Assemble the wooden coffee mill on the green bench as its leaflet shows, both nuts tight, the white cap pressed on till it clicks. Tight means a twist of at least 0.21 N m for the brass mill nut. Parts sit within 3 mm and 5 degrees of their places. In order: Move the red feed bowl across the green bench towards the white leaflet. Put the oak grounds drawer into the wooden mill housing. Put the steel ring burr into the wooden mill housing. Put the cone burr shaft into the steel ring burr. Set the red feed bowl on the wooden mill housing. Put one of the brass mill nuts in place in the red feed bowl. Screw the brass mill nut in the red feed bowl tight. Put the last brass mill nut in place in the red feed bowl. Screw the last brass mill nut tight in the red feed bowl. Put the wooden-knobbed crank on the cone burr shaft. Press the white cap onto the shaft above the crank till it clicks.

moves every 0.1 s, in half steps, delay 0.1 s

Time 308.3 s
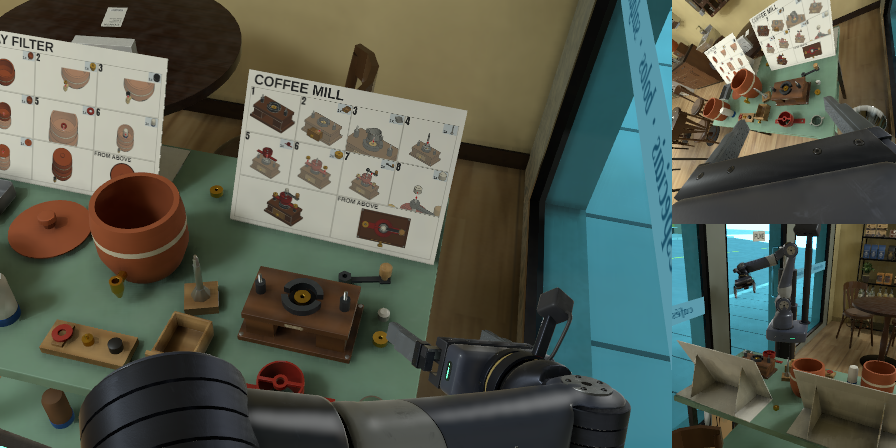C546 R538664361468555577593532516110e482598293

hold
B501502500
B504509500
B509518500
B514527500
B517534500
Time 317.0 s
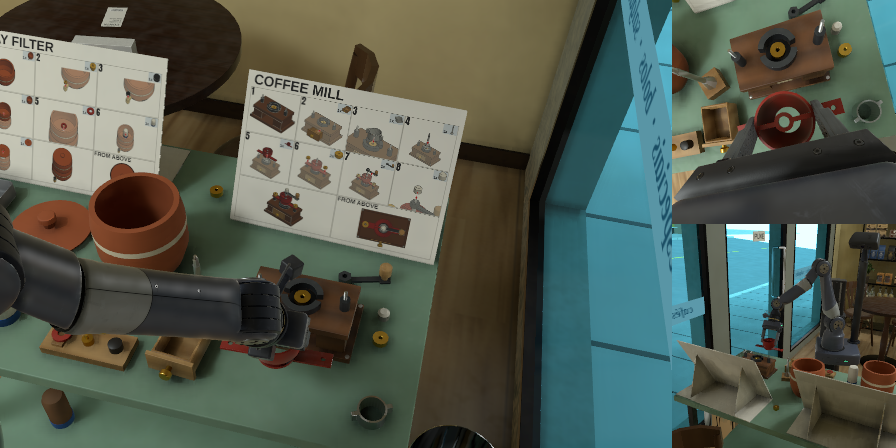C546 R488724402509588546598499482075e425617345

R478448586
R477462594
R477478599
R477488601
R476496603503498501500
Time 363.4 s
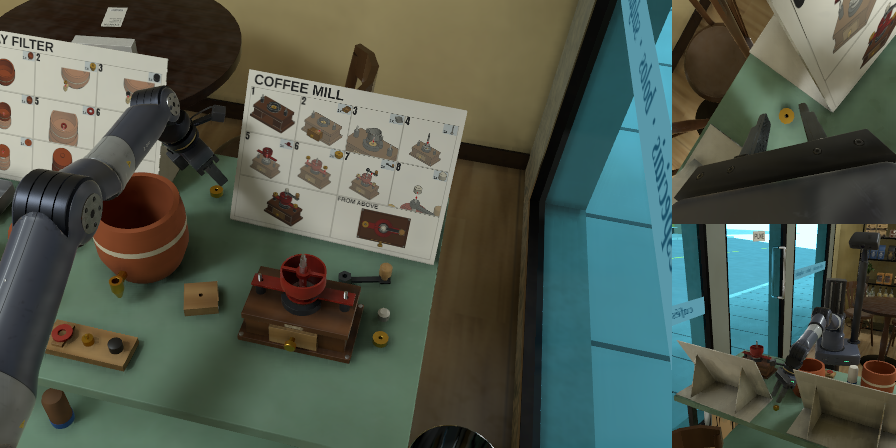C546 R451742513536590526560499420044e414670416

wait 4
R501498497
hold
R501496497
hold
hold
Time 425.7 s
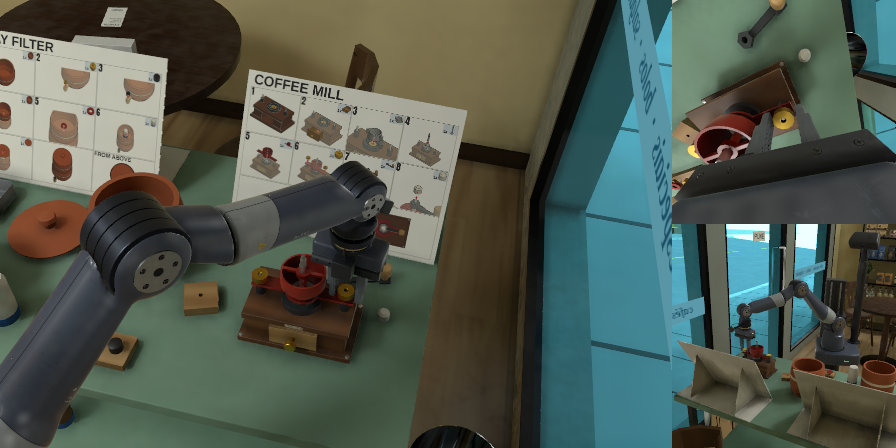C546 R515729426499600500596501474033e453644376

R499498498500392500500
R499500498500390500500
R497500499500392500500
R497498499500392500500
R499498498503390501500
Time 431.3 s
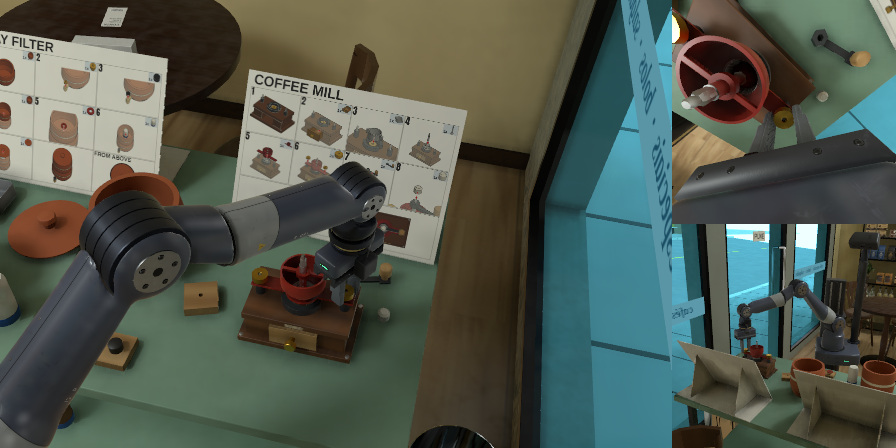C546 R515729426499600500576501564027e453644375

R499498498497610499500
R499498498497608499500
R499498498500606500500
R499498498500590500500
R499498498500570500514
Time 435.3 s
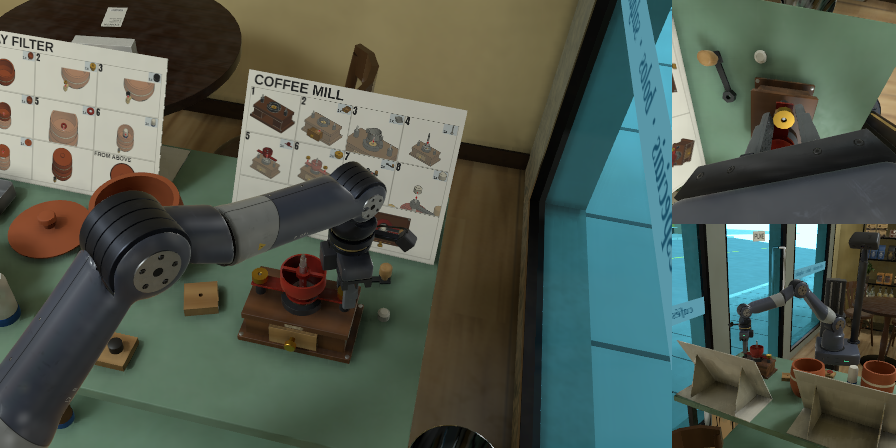C546 R515729426499600500521500402034e453644376

R498500501500500500481
hold
hold
hold
hold
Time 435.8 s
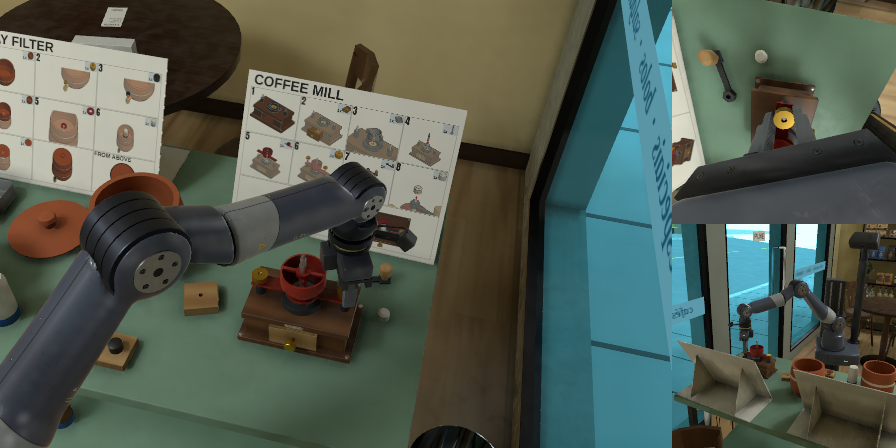C546 R515729426499600500521500402027e453644376

hold
R499498498500528500500
R499498498500558500500
R499498498498584501500
R499498498498600501500
R499498498497608499500
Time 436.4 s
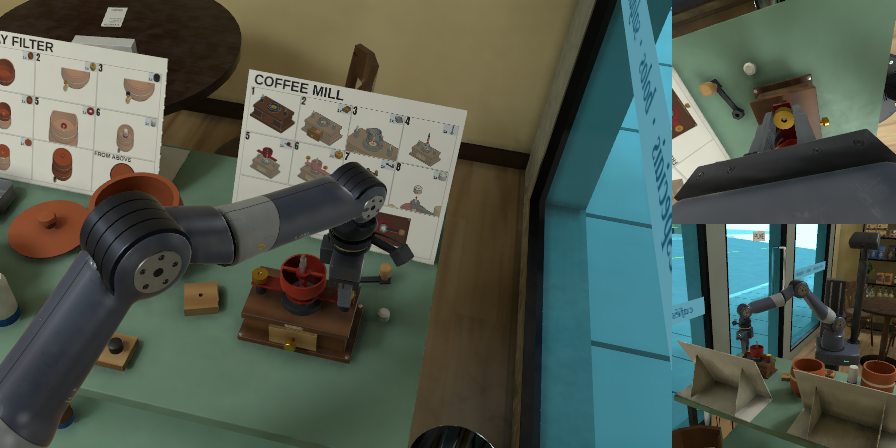C546 R515729426499600500482500402027e453644376

R499498498497610499500
R499498498500610500500
R497498499500610500500
R499498498500610500500
R500498500498610501500
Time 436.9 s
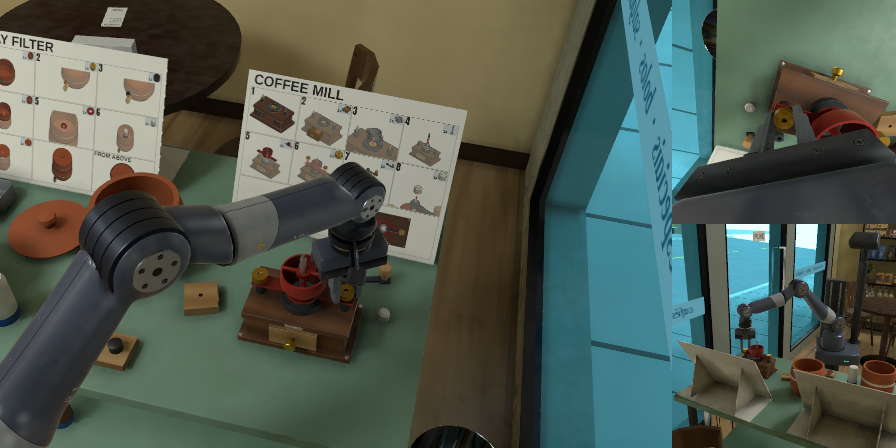C546 R515729426500600499406499465027e452644376

R500498500498610501500
R500498500500608500500
R500498500500608500500
R500498500500610500500
R500498500500608500500
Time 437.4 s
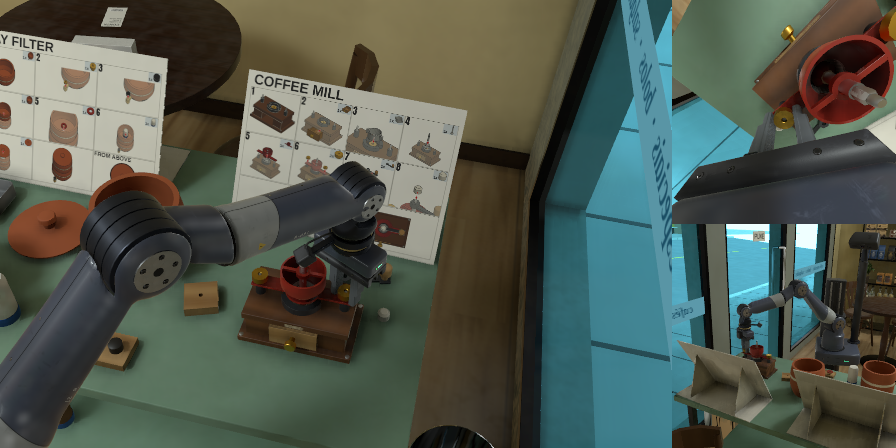C546 R515729426499600499422500563027e453644376

R500498500499608498500
R499498498499610498500
R499498498500610500500
R499498498500610500500
R499498498500610500500
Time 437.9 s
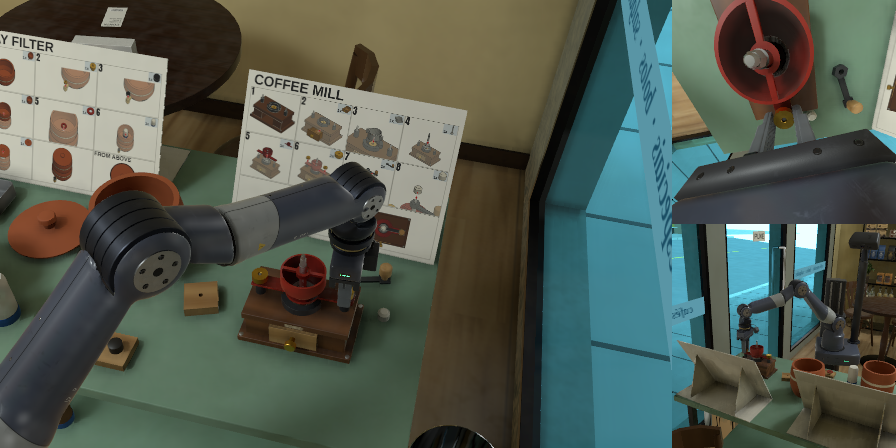C546 R515729426499600500525501597027e453644376

R499498498498610501500
R499498498498608501500
R499498498498610501500
R499498498498610501500
R499498498498610501500
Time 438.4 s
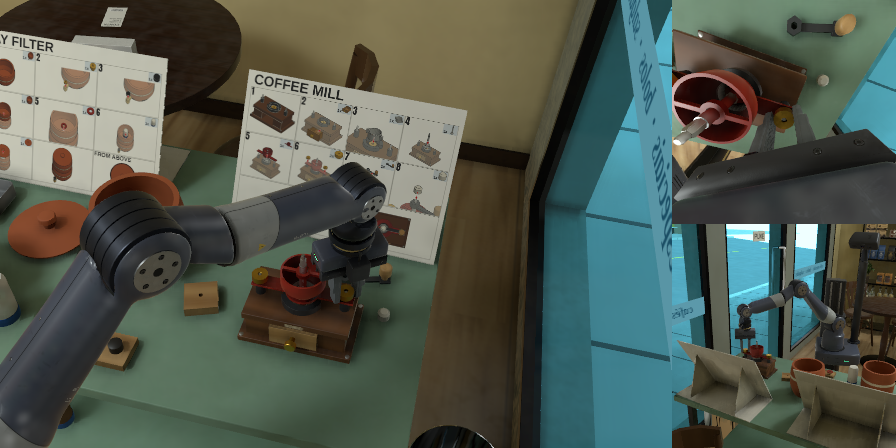C546 R515729426499600500593501538027e453644376

R499498498498604501500
R499498498498590501500
R499498498500570500515
R499498498500540500506
hold
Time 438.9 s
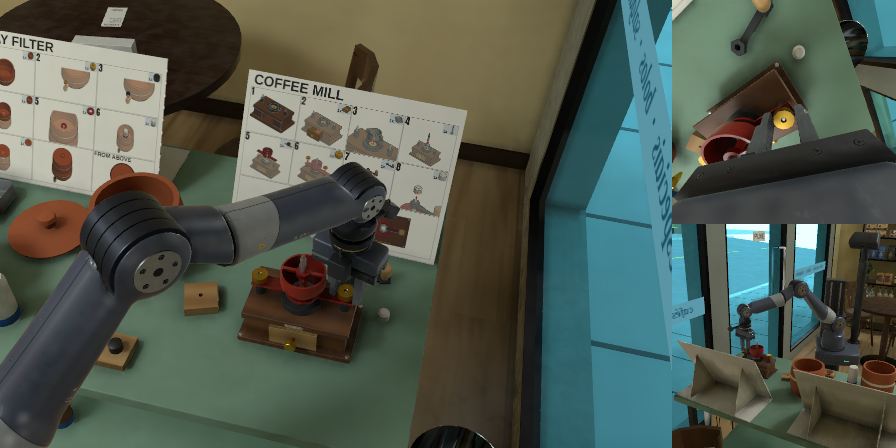C546 R515729426499600500586501449037e453644376

hold
R497498499500494500500
R497498499500472500500
R497498499500444500500
R499500498500418500500
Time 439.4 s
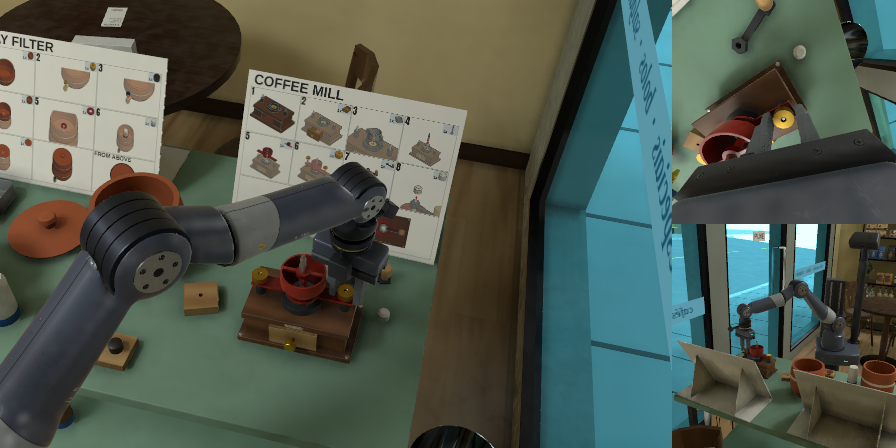C546 R515729426499600499592501460033e453644376

R499500498502400499500
R497498499502392499500
R498498501500390500500
R500498500500390500500
R499498498500392500500
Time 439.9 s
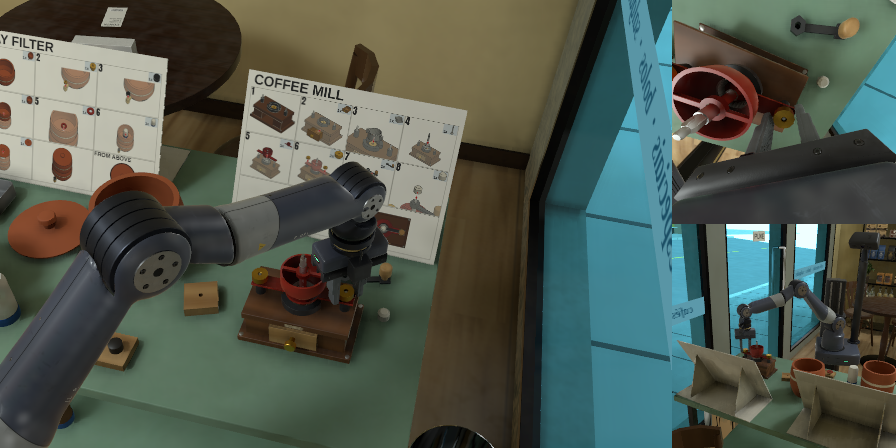C546 R515729426499600499585501552033e453644376

R497498499502392499500
R497500499502390499500
R499498498500392500500
R500498500500392500500
R498498501500390500500
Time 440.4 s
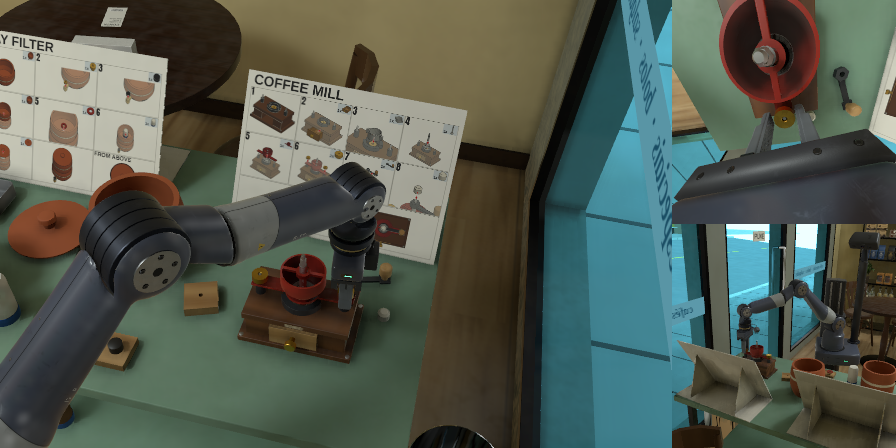C546 R515729426499600499498501600033e453644376

R497498499500392500500
R499498498500390500500
R499500498500392500500
R499500498500390500500
R497498499500390500500
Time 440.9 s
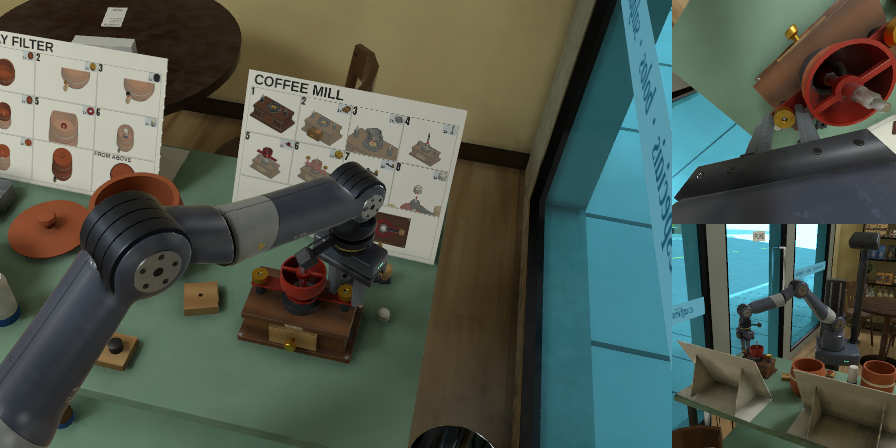C546 R515729426499600499413500550033e453644376

R497498499500390500500
R498498501500390500500
R500498500502390499500
R499498498503390501500
R499498498500390500500
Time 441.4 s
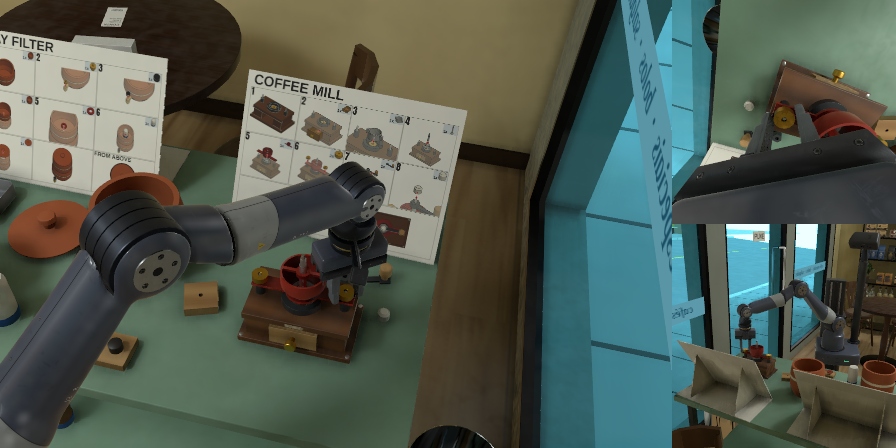C546 R515729426500600500413499451033e452644376

R500498500500390500500
R497500499500390500500
R497500499502394499500
R497498499502410499500
R499498498500430500500
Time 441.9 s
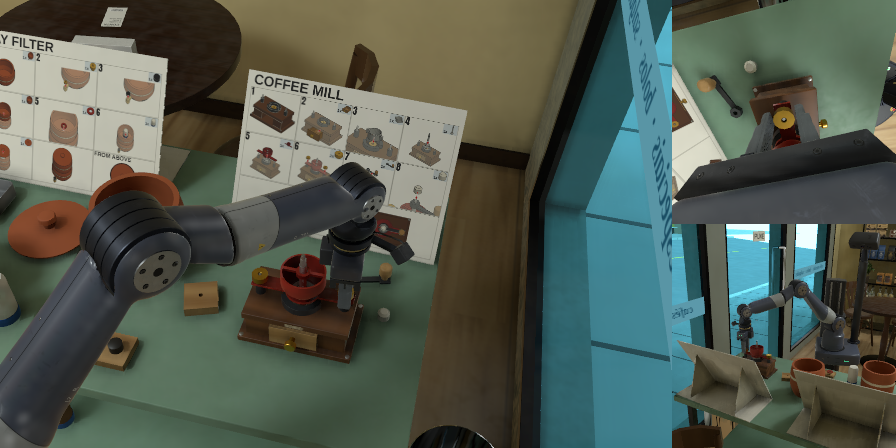C546 R515729426499600500495500400033e453644376

R499498498500460500500
hold
hold
R500498500500500500482
hold
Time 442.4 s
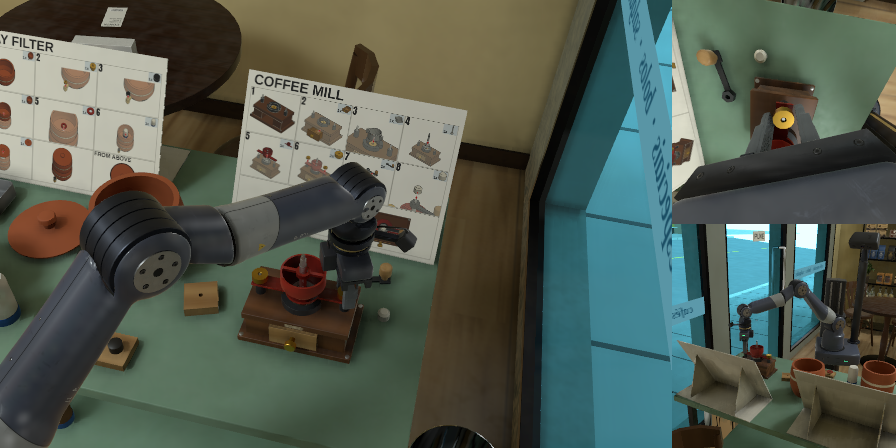C546 R515729426499600499521500402033e453644376

hold
hold
hold
hold
R497500499500528500500
R497500499500560500500
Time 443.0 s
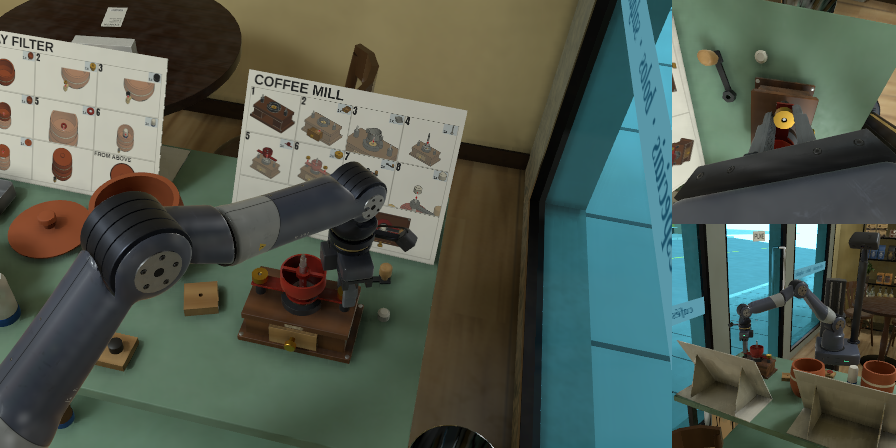C546 R516729426499600499521500402027e453644376

R497500499500584500500
R497500499500600500500
R497500499498608501500
R497500499498608501500
R497500499498610501500
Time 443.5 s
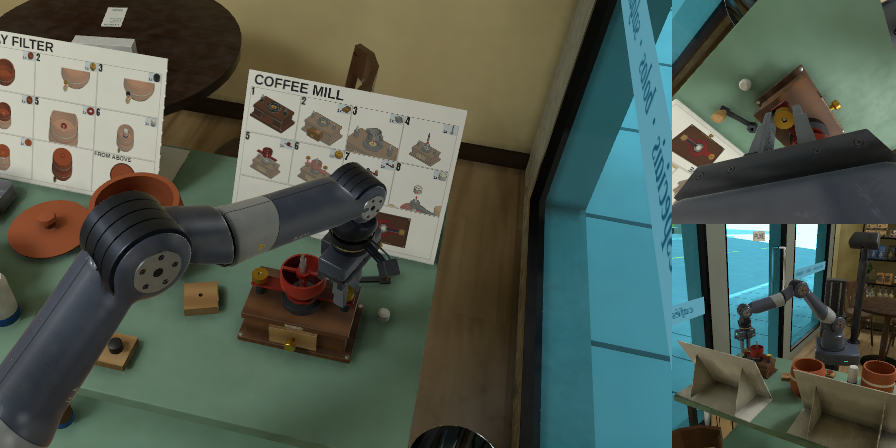C546 R515729426499600500436499423027e453644376

R497500499498608501500
R498500501498610501500
R500500500498610501500
R500500500500608500500
R500500500500608500500
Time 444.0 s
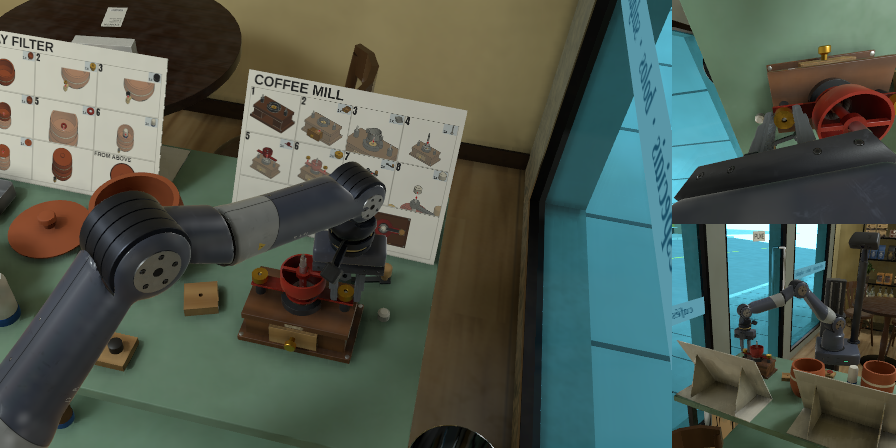C546 R515729426499600499401499516027e453644376

R500500500500610500500
R500500500500608500500
R500500500500610500500
R500500500500608500500
R502500499499608498500
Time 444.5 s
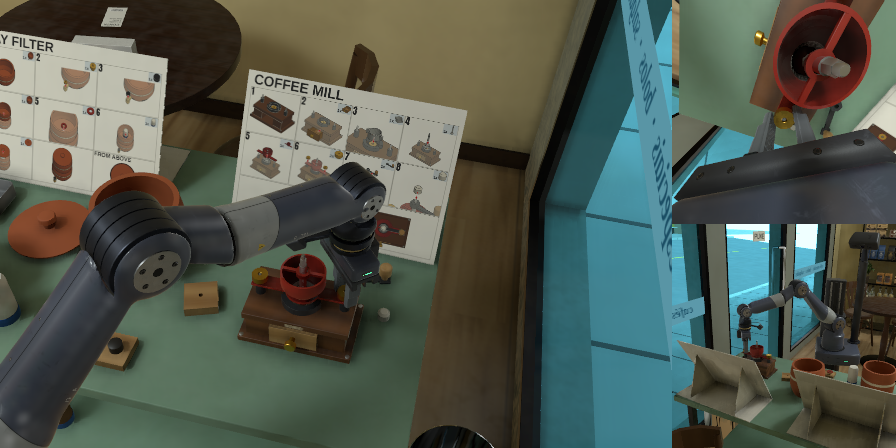C546 R515729426499600499455500589027e453644376

R502500499497608499500
R501500497498608501500
R501500497500610500500
R501500497500610500500
R501500497497608499500
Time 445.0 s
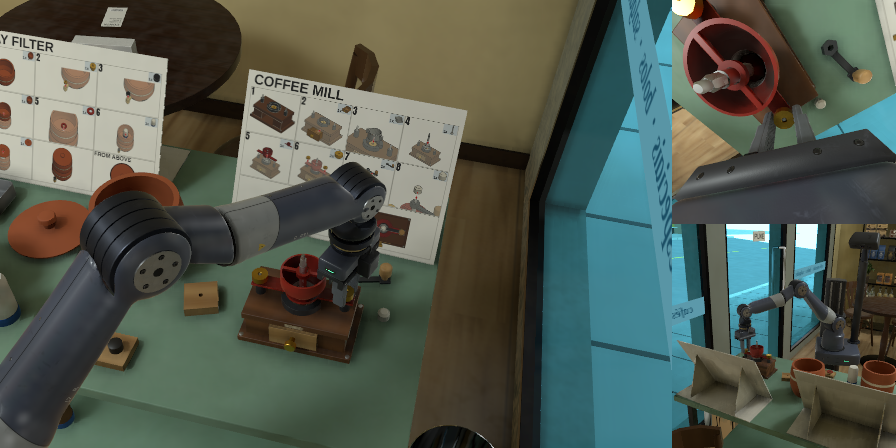C546 R515729426499600500562501578027e453644376

R501500497497608499500
R501500497500608500500
R499500498500610500500
R499498498498606501500
R499500498498592501500
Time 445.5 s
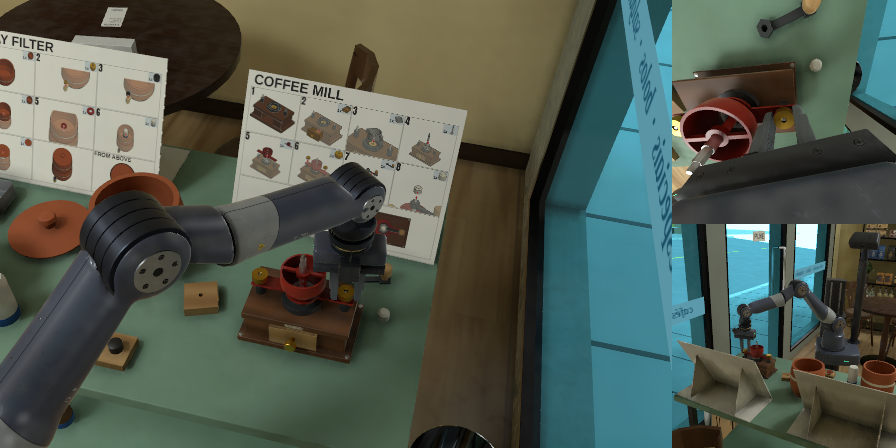C546 R515729426499600500599501487027e453644376

R499500496500570500514
R499498496500540500506
R499498498
hold
R498498501500496500500
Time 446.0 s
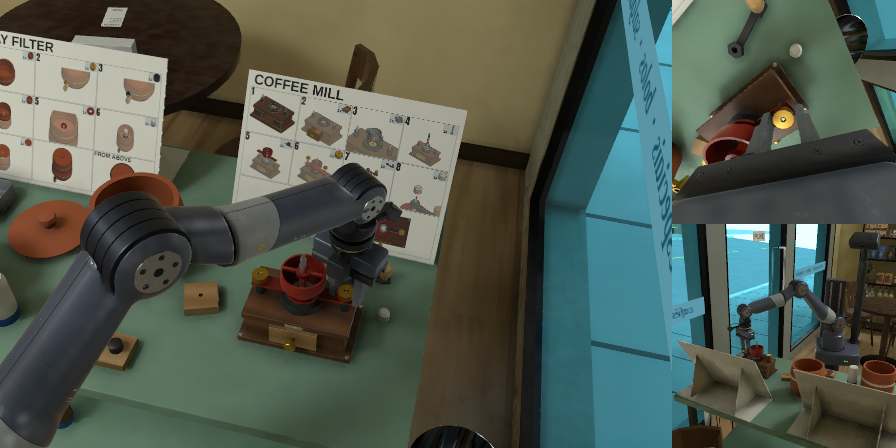C546 R515729426499600500585501447033e453644376

R498498501500472500500
R499498498500444500500
R499500498500418500500
R497498499502400499500
R497498499502392499500
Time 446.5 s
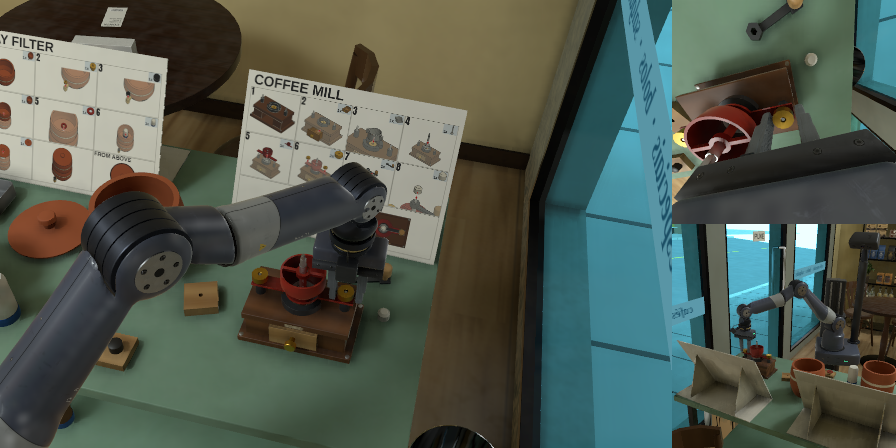C546 R515730426499600499600501493033e453645376

R499498498500392500500
R500500500500390500500
R498498501502390499500
R497498499502392499500
R499498498500390500500
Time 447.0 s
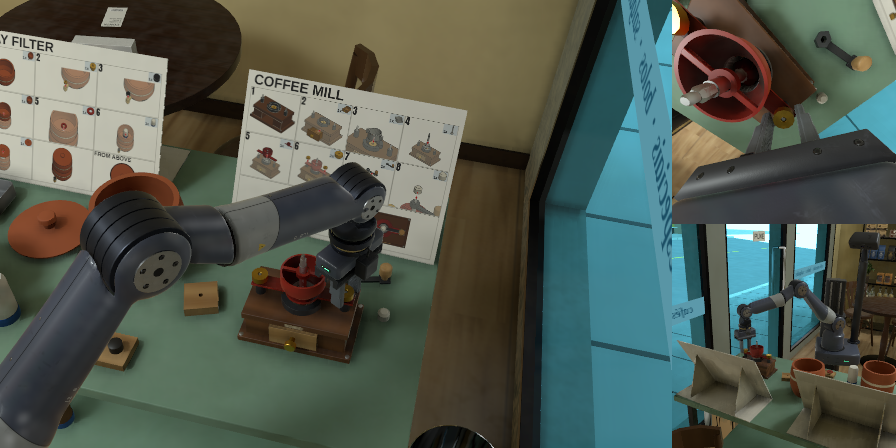C546 R515729426499600499565501576033e453644376

R499498498500392500500
R497498499500392500500
R497498499500390500500
R500500500500390500500
R500500500500390500500
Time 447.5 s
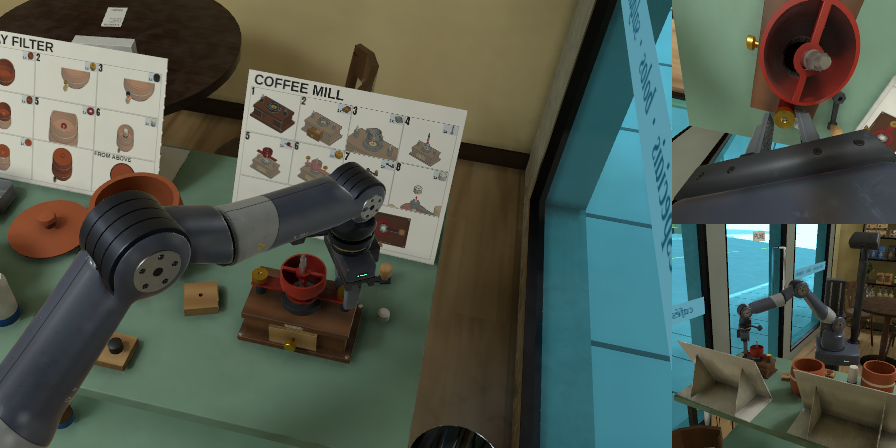C546 R515729426499600499468501595033e453644376

R499498498500390500500
R497498499500392500500
R497498499500390500500
R497498499500392500500
R499498498503392501500
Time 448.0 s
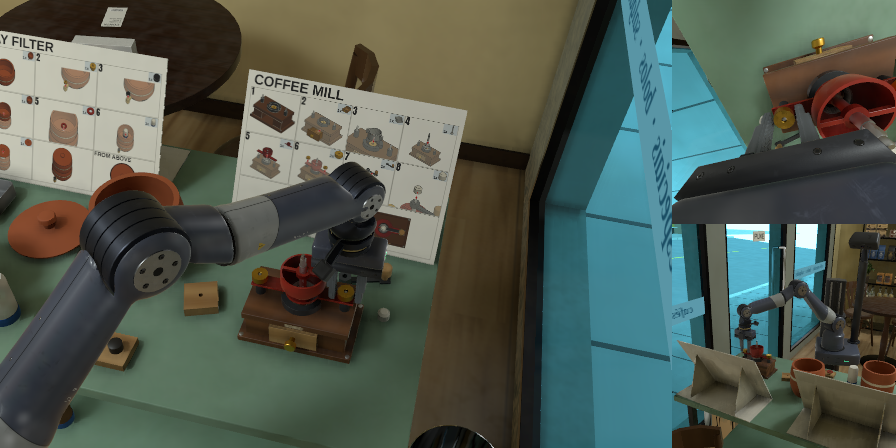C546 R515729426500600499402500520033e453644376

R500500500503390501500
R500500500500390500500
R497498499499392498500
R497498499502392499500
R499498498502392499500
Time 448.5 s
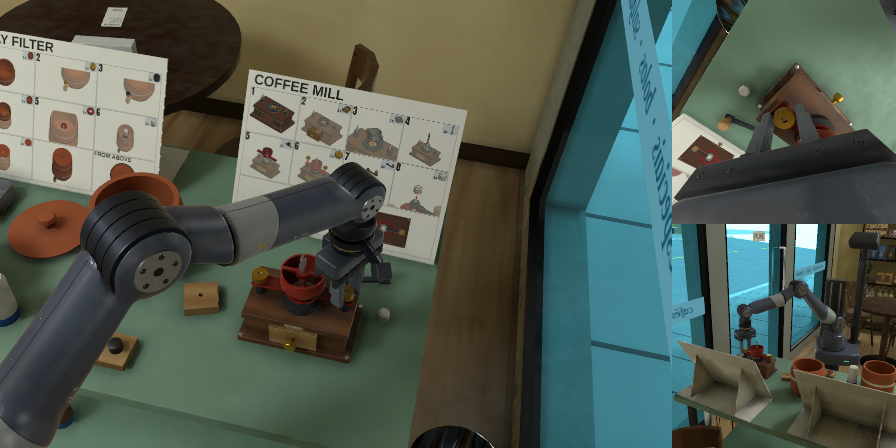C546 R515729426499600499433499426033e453644376

R499498498500394500500
R499498498500410500500
R500498500500430500500
R498500501500460500500
R497500499
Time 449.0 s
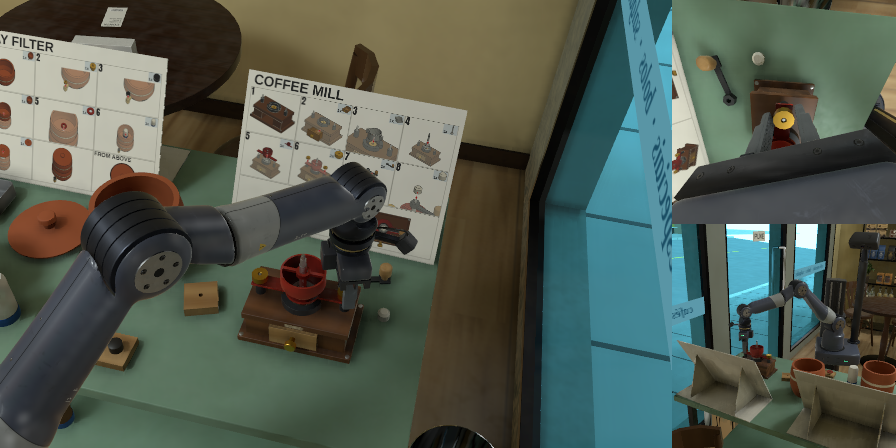C546 R516729426499600499518499402033e453645376

hold
R499498498502500499482
hold
hold
hold
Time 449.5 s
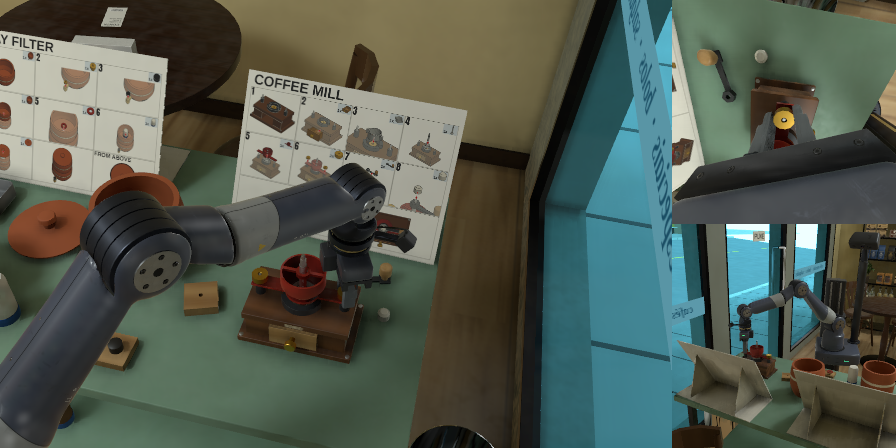C546 R515730426499600500521500402027e453644376

hold
hold
R499498498500526500500
R499498498498556501500
R499498498498578501500
R499498498499594498500
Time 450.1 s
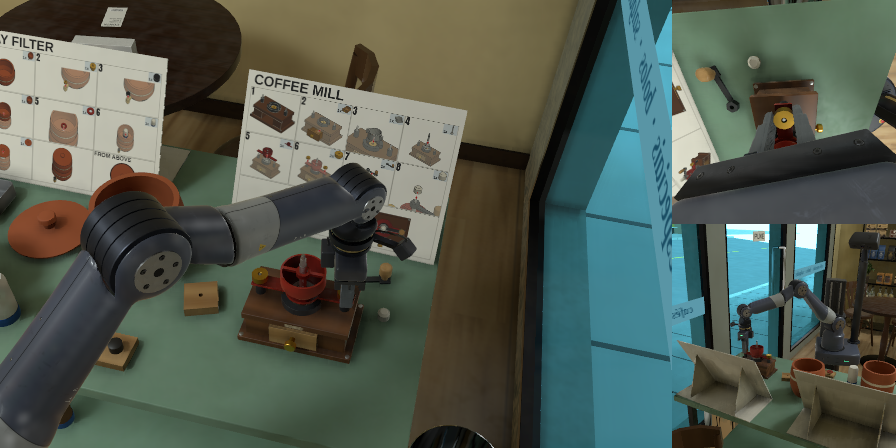C546 R515730426499600499493499400027e453644376

R499498498499600498500
R499498498500602500500
R499498498500602500500
R499498498498602501500
R499498498498602501500
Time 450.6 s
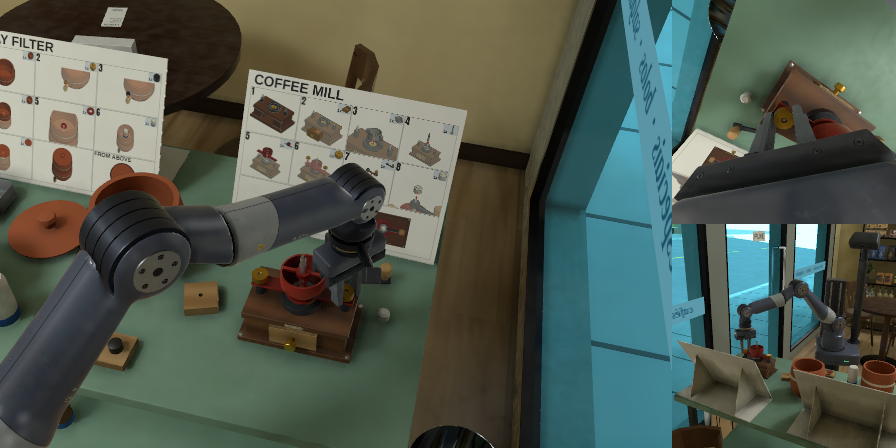C546 R515730426500600500420499440027e453644376

R499498498500602500500
R500498500500602500500
R500498500500602500500
R500498500500602500500
R500498500500602500500
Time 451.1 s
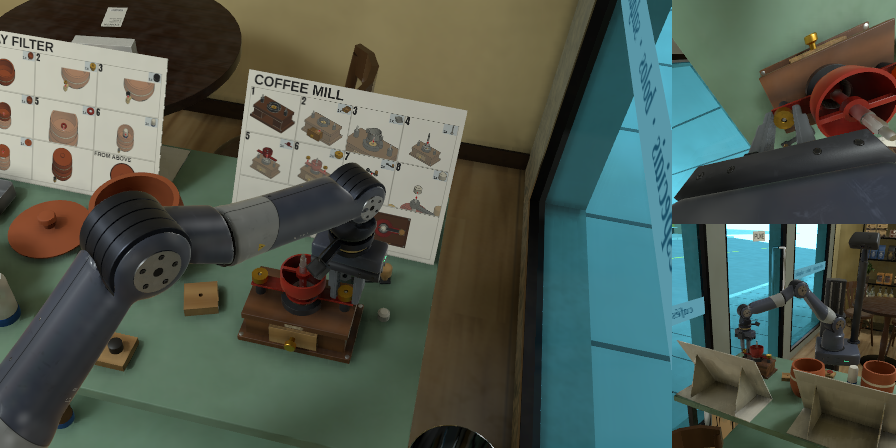C546 R515730426499600499409500542027e453644376

R500498500500602500500
R500498500500604500500
R499498498500602500500
R499498498500602500500
R499498498498602501500
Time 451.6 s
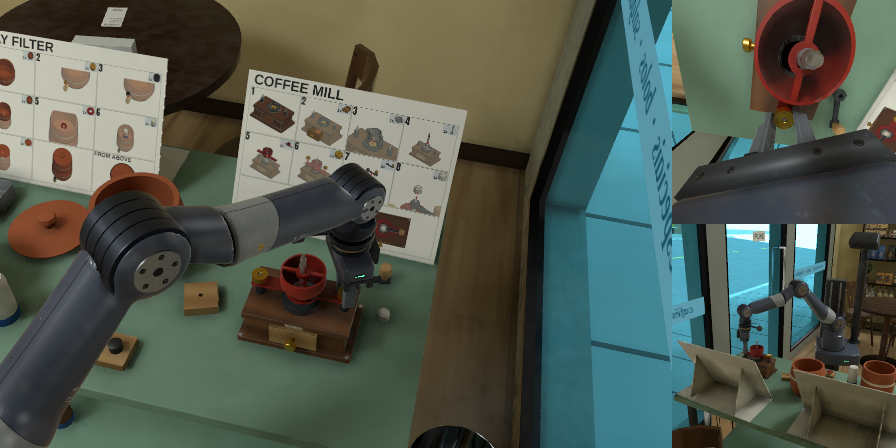C546 R515730426499600500473500596027e453644376

R499498498498602501500
R499498498498602501500
R499498498498598501500
R499498498498576501500
R499498498498550501500
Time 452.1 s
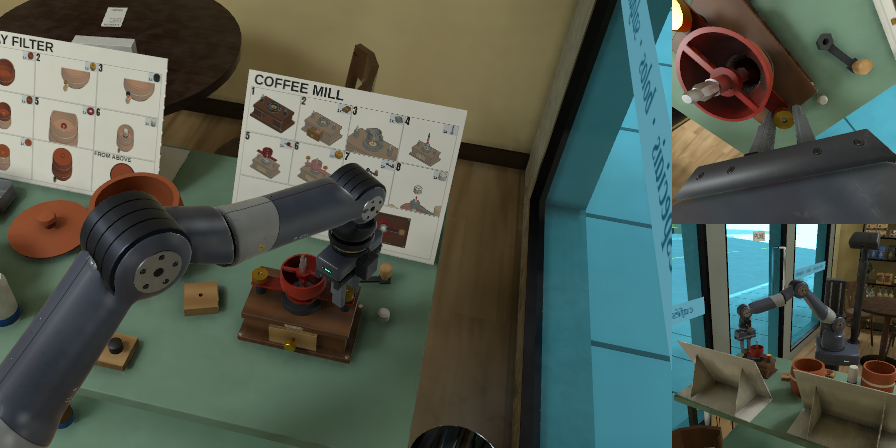C546 R515730426499600500568501573027e453644376

R499498498500538500500
R499498498500536500500
R499498498498536501500
R499498498500492500500
hold
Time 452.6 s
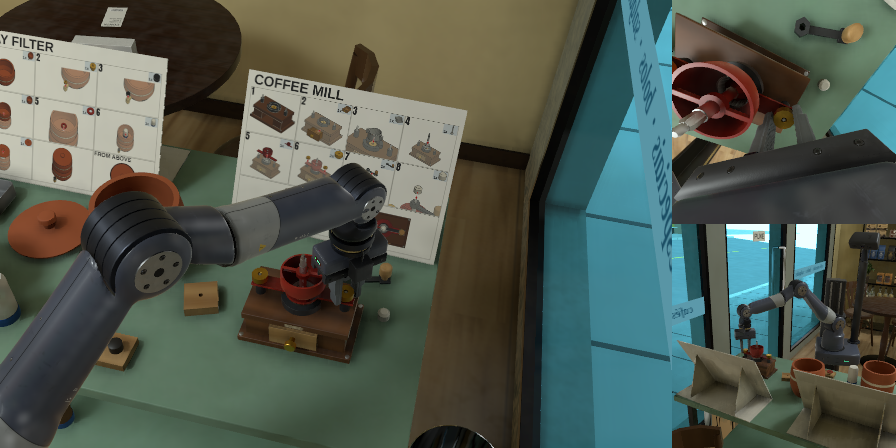C546 R515730426499600499587501549027e453645376

hold
hold
hold
R497498499500498500515
R497498499500498500507
hold
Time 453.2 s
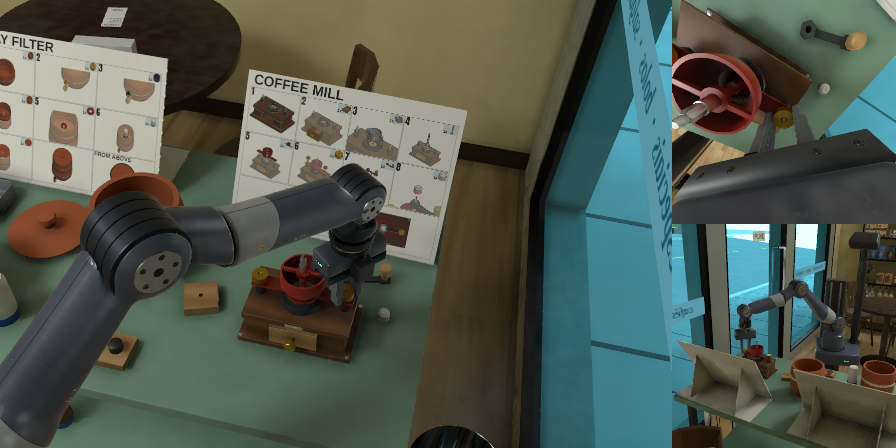C546 R515730426499600500583501556031e453644376

hold
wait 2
R501480502502502499500
R504460507504504501500
R513446521512512504500
R524442538522520507504
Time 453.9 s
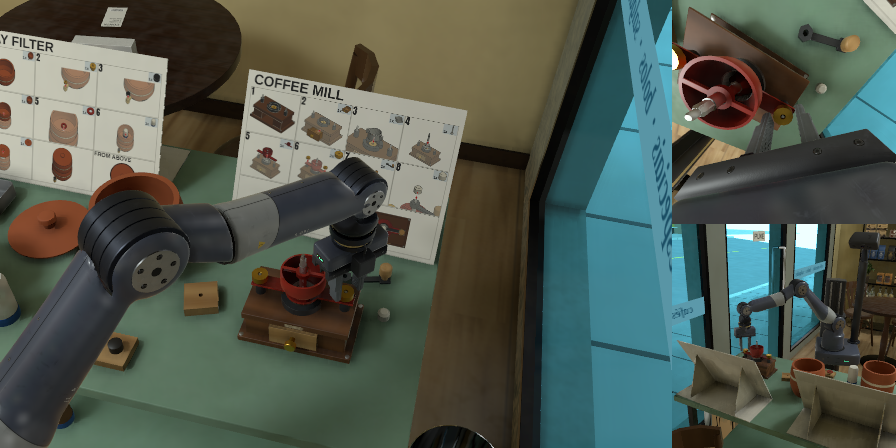C546 R516726427499600501583500556033e452644375

R536454555529526509500
R544472567534532512500
R545492571538536512500
R547508571538536512504
R544534567535534511500
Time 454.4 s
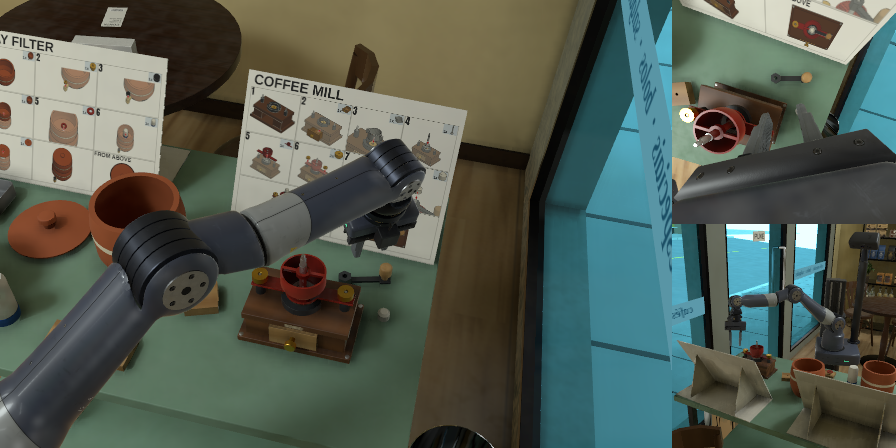C546 R525716441494596526594497534037e461653376

R542558560532530508500
R529574541523522507500
R517578524514512504500
R508564510506506500500
R501546502
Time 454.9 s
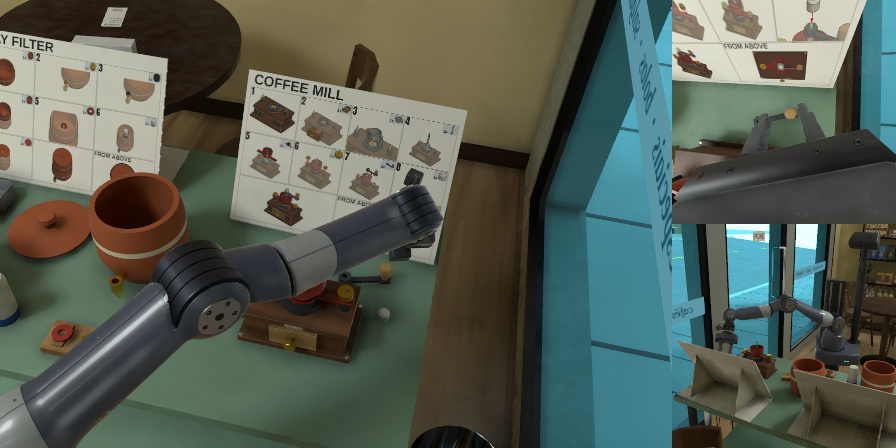C546 R535731456496585552600500508041e468667379

R499520498
hold
hold
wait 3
R496498499
hold
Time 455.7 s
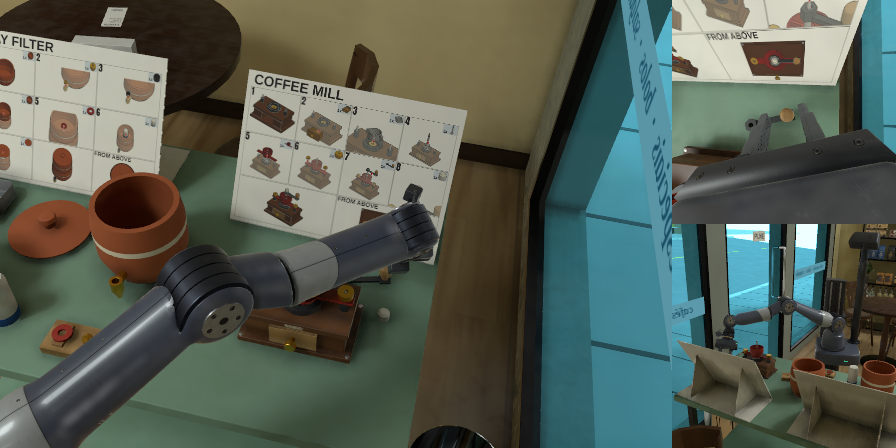C546 R536738456497585553600500506041e469669379

hold
hold
R499508504
R499522509
R499536509
R500542506503500501500
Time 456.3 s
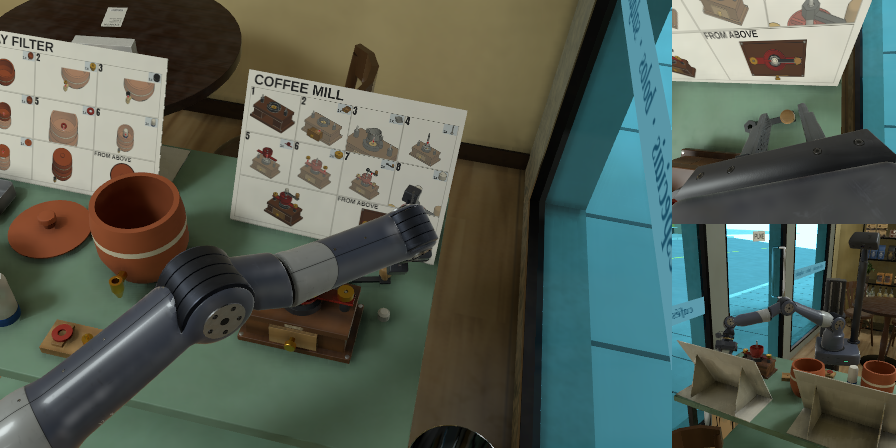C546 R535740458497585553600500506041e469671380

R499536504
R498526501
R497512499
hold
hold
